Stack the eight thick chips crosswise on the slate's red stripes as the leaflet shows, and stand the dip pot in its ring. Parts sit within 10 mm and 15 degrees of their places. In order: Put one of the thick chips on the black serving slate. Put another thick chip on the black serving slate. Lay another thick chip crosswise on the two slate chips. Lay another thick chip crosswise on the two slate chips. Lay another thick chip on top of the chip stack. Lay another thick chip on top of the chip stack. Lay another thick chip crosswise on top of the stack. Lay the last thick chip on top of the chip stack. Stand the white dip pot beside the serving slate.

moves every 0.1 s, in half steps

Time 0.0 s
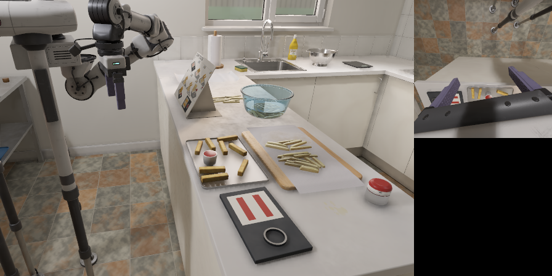C527 R440566444499600500453500588110e460533528

hold
B500498500
B500494499
B500488498
B499482497
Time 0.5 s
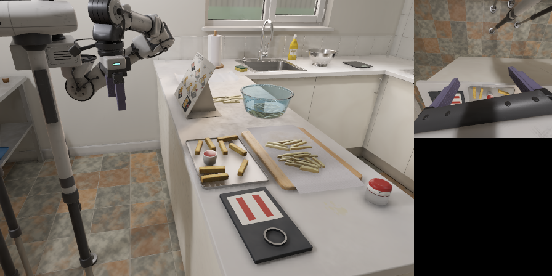C527 R441566440500600500453500588110e461533526

B499476496
B499471495
B499466494
B499462494
B499460494
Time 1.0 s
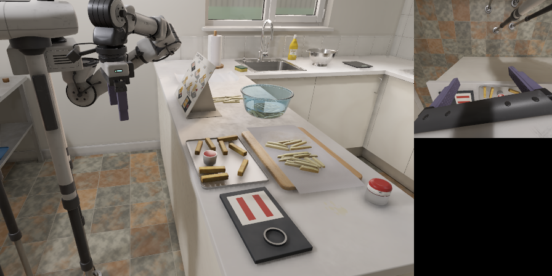C527 R448566423500600500455500589110e468533509

B499458493
B498457493
B498457493
B499458493
B499459493
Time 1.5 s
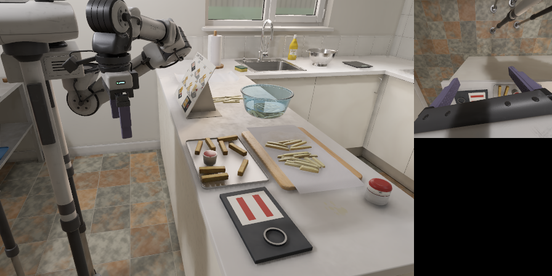C527 R455566400500600500457500590110e478533486

B499462494
B499466495
B499470495
B499474496
B499480497
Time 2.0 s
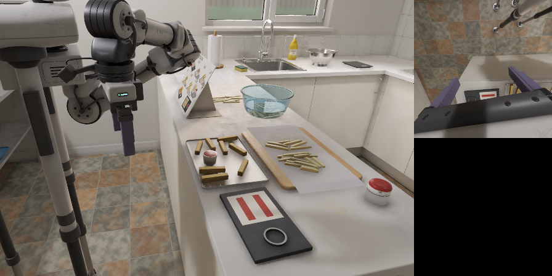C527 R461566383499600500459500591110e485533467

B500486498
B500492498
hold
hold
hold
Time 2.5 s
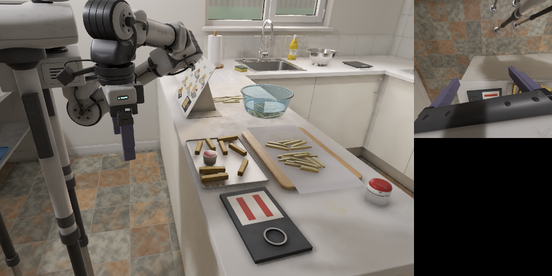C527 R462566380499600500459500591110e487533463

R512508515500494500460e512520510
R528518528499488498460e524540525
R545530547500484500460e524542549
R555536563500482500500e518536572
R563540573500482500460e509528588
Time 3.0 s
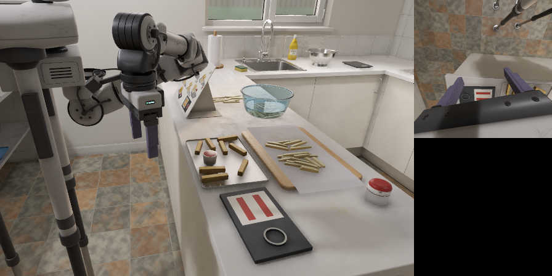C527 R472572391500600500448500586083e491540473

R566542574500482500460e499520594
R566546576500482500460
R566546576500480500462
R568546575502480499500
R568546575502482499500
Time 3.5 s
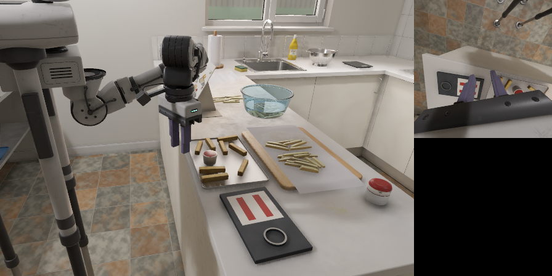C527 R490584410500600500435500576032e491548496

R566546576502482499500
R566546576500480500500
R566546576500480500500e472518568
R566548576500482500500
R568548575502482499500
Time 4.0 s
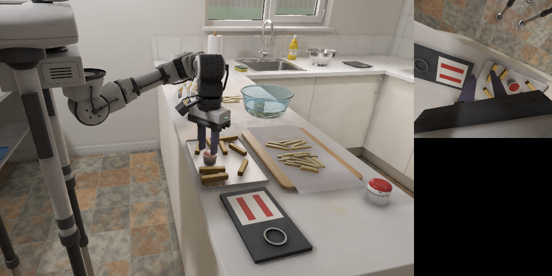C527 R507596430500600499423500563032e485556514

R568548573500480500500
R566548574500480500500
R564550574502482499500
R563552573502482499500
R564554570499480498500
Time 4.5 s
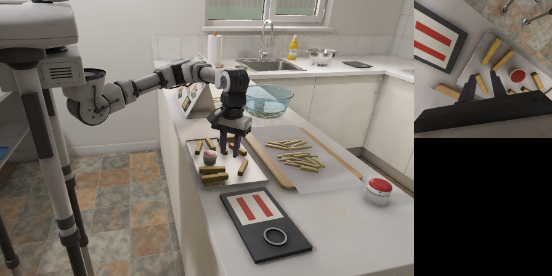C527 R525610449499600500413500549032e480564525

R561554567499480498500
R555552561502482499500
R540546545502484499500
R525536527500488500500
R511520513
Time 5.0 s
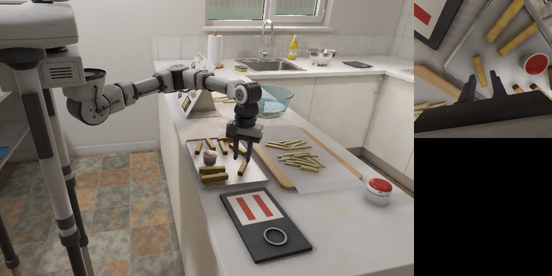C527 R535621460499600500407499537032e477570529

R504506505499498498500
hold
hold
hold
hold
R505520496500498500497
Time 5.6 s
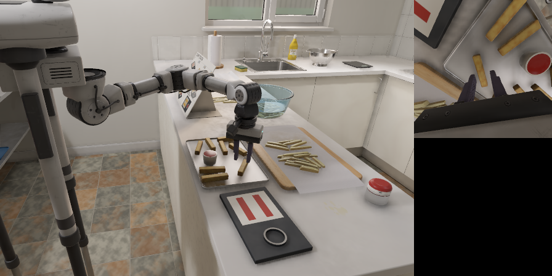C527 R536622461500600500407500536032e477571530

R509538495
R507538495
R503524497
R499512498
R500506500502500499497
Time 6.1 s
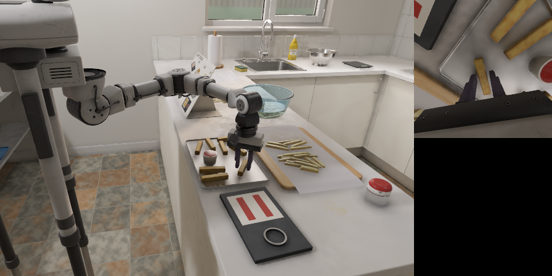C527 R537629460500600500406500535026e478574529

hold
R500500500500500500497
hold
R500498500500500500497
hold
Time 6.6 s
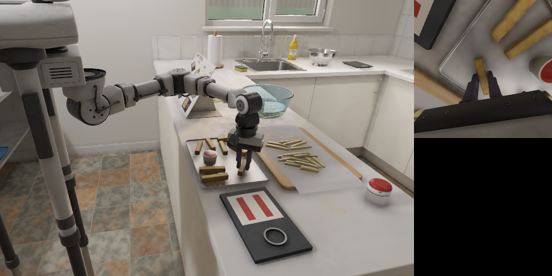C527 R537629460500600500406500535020e478574529

R500500500500500500497
hold
R500498500500500500497
R500484494
R498468484500496500500
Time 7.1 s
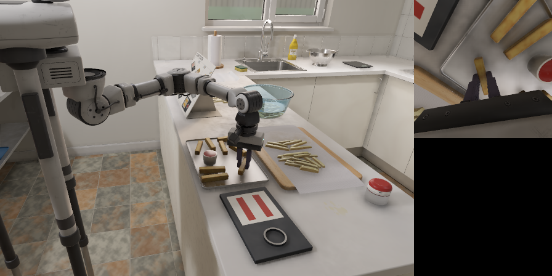C527 R537627459500600500406500535017e478573528

R497456458500488500500
R495454436500478500500
R494462415500472500500
R493474407500468500500
R494484402500468500500
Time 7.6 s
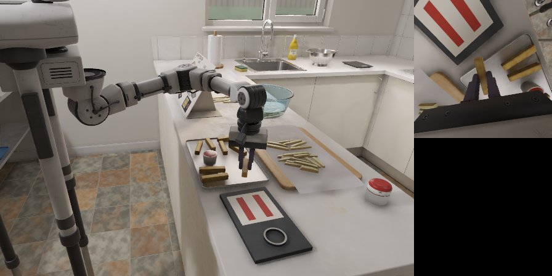C527 R535618442500600500401500516017e486567517

R493490400498468501500
R493496400498468501500
R493502400499468498500
R492512405499468498500
R494518415500468500500
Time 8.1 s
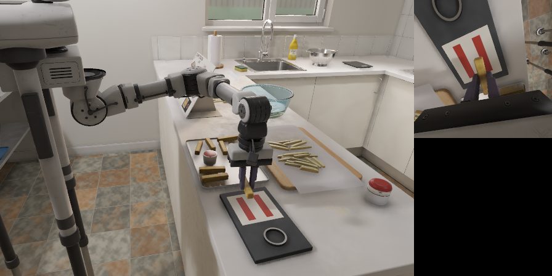C527 R533618414500600500401500484017e495565498

R497526439500474500500
R499526462499480498500
R498518484499488498500
hold
hold
hold
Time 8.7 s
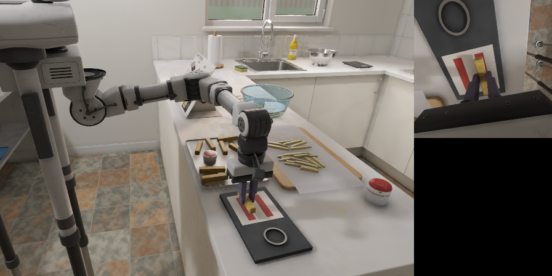C527 R533622407500600500404500471017e497566490

R501512502498500501500
R501522502
R501524502e503520501
R500516500500500500515
hold
